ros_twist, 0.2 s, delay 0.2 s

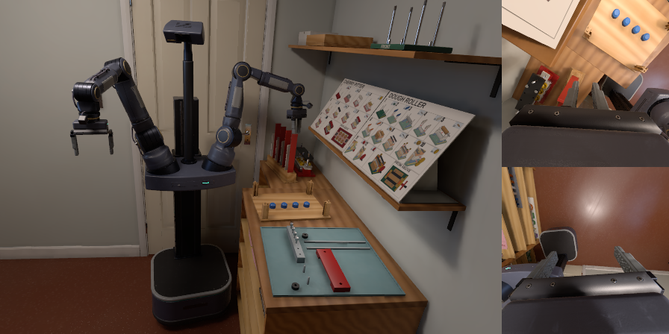R 362 -400 350, 0 0 -100, 0 -100 0, 110. L 85 576 336, 12 5 -99, 34 -94 -1, 25. Base. Camera 1605 -180 772, -88 29 -37, 29 95 7

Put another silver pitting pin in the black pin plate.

right_twist: {linear: {x: 0.000, y: 0.000, z: 0.000}, angular: {x: 0.00, y: 0.00, z: 0.00}}
right_gripper: {position: 0.110}
left_twist: {linear: {x: 0.250, y: -0.099, z: -0.093}, angular: {x: -0.04, y: 0.07, z: 0.00}}
left_gripper: {position: 0.025}
cmd_vel: {linear: {x: 0.000, y: 0.000}, angular: {z: 0.00}}
